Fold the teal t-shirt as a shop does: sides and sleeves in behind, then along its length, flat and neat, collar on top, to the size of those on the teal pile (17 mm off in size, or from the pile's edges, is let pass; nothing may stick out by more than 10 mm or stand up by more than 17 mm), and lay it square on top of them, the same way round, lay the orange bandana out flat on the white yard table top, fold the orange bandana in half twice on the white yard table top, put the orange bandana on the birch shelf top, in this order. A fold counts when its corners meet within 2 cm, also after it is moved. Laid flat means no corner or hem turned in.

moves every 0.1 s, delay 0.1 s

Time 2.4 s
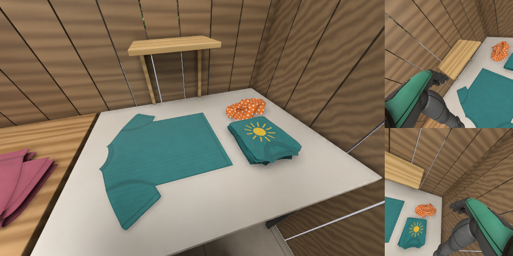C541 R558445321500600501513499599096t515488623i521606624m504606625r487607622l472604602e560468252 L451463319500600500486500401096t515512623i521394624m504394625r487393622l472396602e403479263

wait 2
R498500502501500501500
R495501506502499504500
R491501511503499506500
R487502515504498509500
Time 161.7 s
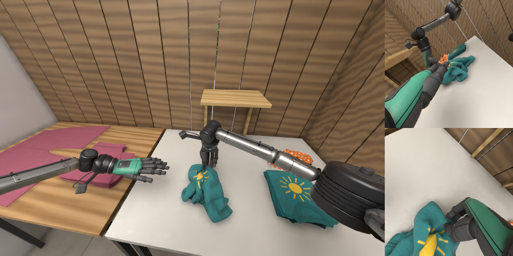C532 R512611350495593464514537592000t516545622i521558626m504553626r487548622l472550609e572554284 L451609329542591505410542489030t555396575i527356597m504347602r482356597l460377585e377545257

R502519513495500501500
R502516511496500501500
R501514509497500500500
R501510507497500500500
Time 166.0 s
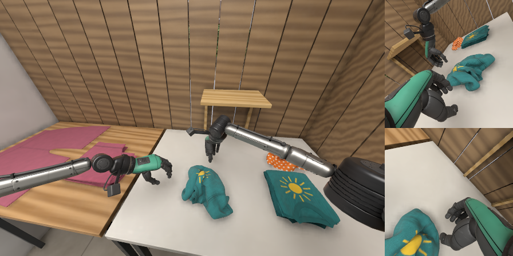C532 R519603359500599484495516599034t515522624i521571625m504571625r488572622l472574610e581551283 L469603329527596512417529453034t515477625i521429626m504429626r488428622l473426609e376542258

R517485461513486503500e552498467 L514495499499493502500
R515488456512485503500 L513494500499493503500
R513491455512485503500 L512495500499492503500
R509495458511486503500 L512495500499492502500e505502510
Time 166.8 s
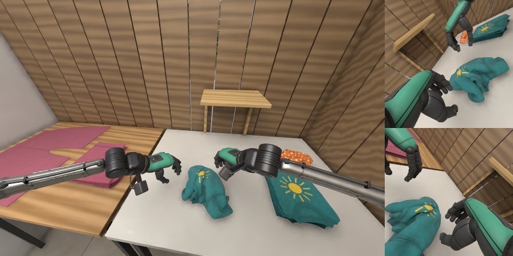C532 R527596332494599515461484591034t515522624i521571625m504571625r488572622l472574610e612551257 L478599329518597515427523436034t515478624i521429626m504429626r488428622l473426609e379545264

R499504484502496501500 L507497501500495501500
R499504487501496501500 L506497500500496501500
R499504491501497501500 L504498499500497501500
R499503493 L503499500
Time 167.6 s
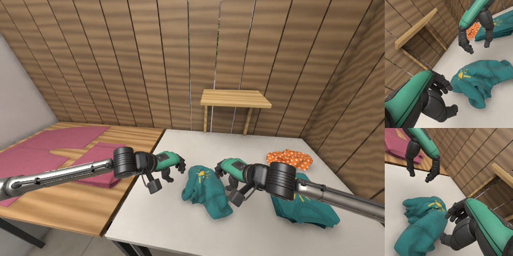C532 R527598323490598518455479587034t515522624i521571625m504571625r488572622l472574610e616552250 L482598330515598515431521430034t515478624i521429626m504429626r488428622l473426609e382548268

R495502495502504500500t500505500i500495500m500495500r500494500l500496500 L499503498501503498500t500495500i500506500m500506500r500505500l500505500
R492503492502506500500t500505500i500495500m500495500 L499505497502505497500t500495500r500505500
R489504490503508500500t500505500i500495500m500495500r500496500l500495500e494509506 L499507496503506496500t500495500i500505500m500504500r500505500l500505500
R487506487504511500500t500502500i500498500m500499500 L498510496504508494500t500496499i500503499m500502499
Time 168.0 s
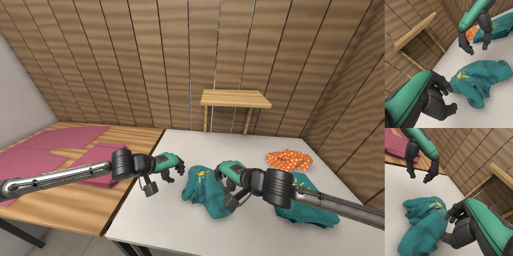C532 R525599321491597521460477589025t515526624i521566625m504567625r488566622l472570610e616554251 L482599329518597516429524434024t515473624i521434626m504434626r488433622l472431609e381547267

R486508486504513501500t501510498i500494499m500497499 L498512496504510493500t501491498i500505499m500504499
R485509486504514501500t500502500i500498500m500499500 L498513496504511492500t500499500i501500500m500501500
R486510488505514501500t500507498i500495499m500497499 L499513496504511493500i500499500
R488509490505512501500t499497501i500502500m500500501 L499511497504509493500
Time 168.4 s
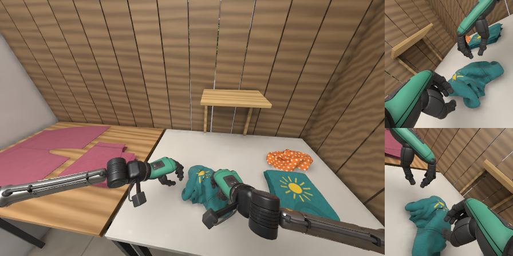C532 R519602316495596528477472593016t516532624i521562625m504564625r488565622l472568610e611561254 L482604327530594518423535446016t515468624i521437625m504437625r488435622l472433609e379546263

R491509493504510500500m500501500 L500509498503508494500i500499500m500499500
R492508494503509500500t500496501 L499509498503507495500
R493508495503509500500 L500509499503507496500
R494508496503508500500 L499509500503506496500
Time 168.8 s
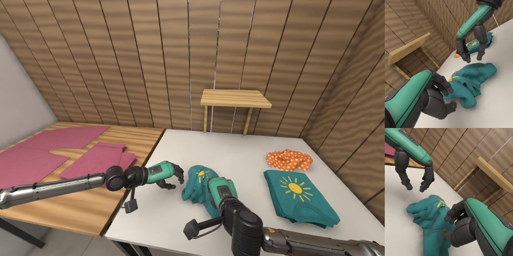C532 R516606313498594534491466594019t515530624i521564625m504565625r488565622l472567610e604569256 L482608326539590519421543456019t515470624i521436625m504436625r488435622l472433609e379546263

R494507497503508500500 L500508499503506496500
R494508497503509501500 L501509499503507495500
R493511497504511501500e480515506 L501512499504509494500
R493513498504511500500e479514506 L501513500504509493500
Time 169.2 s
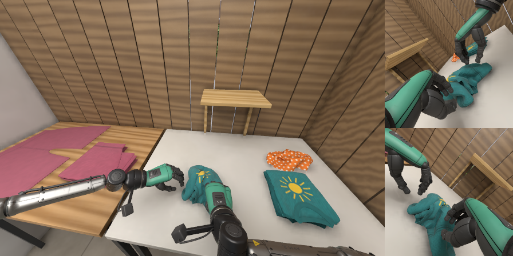C532 R514609312502593538503462592019t515530624i521564625m504565625r488565622l472567610e598575258 L482612327546587518420550465019t515470624i521436625m504436625r488435622l472433609e380552261

R494514500503508500500 L502514500503507495500
R495514501502504500500 L504513501502505497500
R497514501501502500500 L506512500501503498500
R497511500 L506509501501502498500
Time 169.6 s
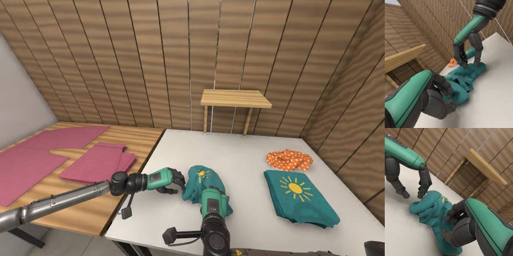C532 R512615312506591541512458590020t515530624i521564625m504565625r488565622l472567610e591580259 L484617327553583517421556475019t515470624i521436625m504436625r488435622l472433609e383561259

R498508501500501500500 L504507501500502499500
R499505501 L502505501
hold
hold
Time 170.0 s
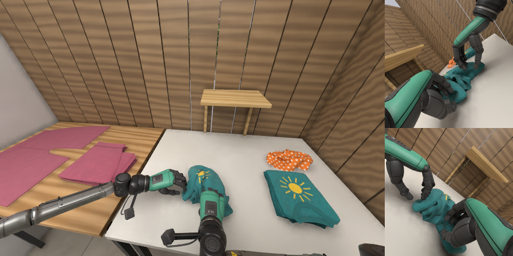C532 R511618312506591541513458590020t515530624i521564625m504565625r488565622l472567610e589582258 L485620327555582516421557476019t515470624i521436625m504436625r488435622l472433609e385565260

hold
R500502500 L500501499
R500505500 L500503499
R500508500 L501506500
R500508500 L501507500e504510497
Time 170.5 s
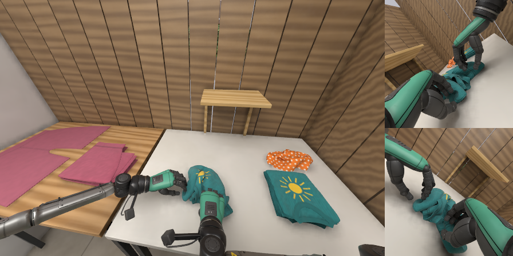C532 R511619312506591541513458590020t515530624i521564625m504565625r488565622l472567610e589582258 L485620327555582516421557476019t515470624i521436625m504436625r488435622l472433609e385565260

R499508500 L502507500e504510496
R499508500 L502505500e504509496
R500507501 L503503500e503505499
R501506502 L504503499e502504501
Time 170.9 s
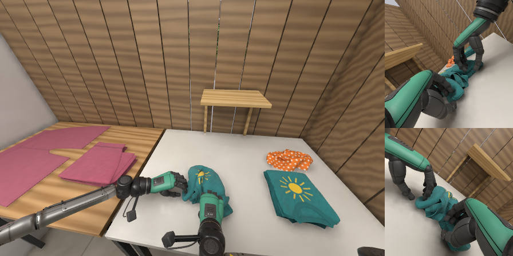C532 R511622313506591541513458590020t515530624i521564625m504565625r488565622l472567610e589583257 L486623327555582516421557476019t515470624i521436625m504436625r488435622l472433609e386569259

R501504504 L505503500e503503503
R501502506 L506503501t500503501
L505502502t500504501
R500501502 Lt500505501
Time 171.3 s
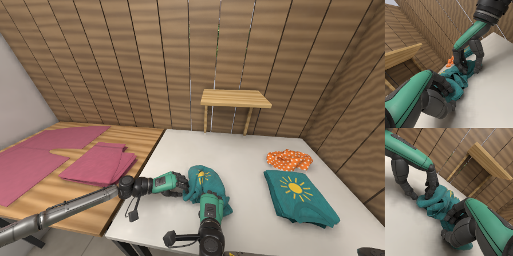C532 R511624314506591541513458590019t515530624i521564625m504565625r488565622l472567610e589583258 L487624327555582516421557476017t515468624i521436625m504436625r488435622l472433609e387570260

hold
Rt500499500 L500502500t500506502
Lt500507502
R501501501t500504500i500496500m500495500r500494500l500494500 Lt500499501i500504500m500505500r500505500l500505500
R501501502t500503500 L502503500t500497501
R501502503m500495500r500494500l500494500 L503504501t500497500i500504500m500505500r500505500l500505500
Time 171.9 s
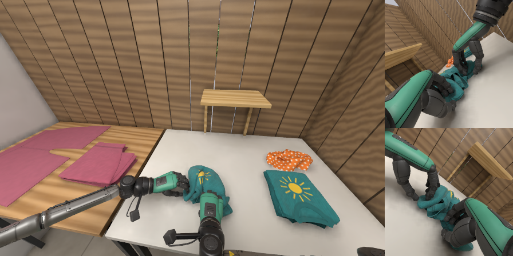C532 R511624315506591541513458590015t515532624i521562625m504562625r488562622l472564610e589583258 L488624327555582516421557476014t515467624i521438625m504438626r488437622l472436609e387570260

R501502503t500503500i500496500m500495500r500494500l500494500 L503504501t500497500i500504500m500506500r500505500l500505500
R501502503m500495500r500494500l500494500 L502503501t500497500i500504500r500505500l500505500
R501502503i500496500m500495500r500494499l500493499 L503503501i500504500m500506500r500505500l500506500
R501502503t500502501i500496500m500495500r500494499l501493499 Lt500499501i500505500m500506500r500505500l500506500
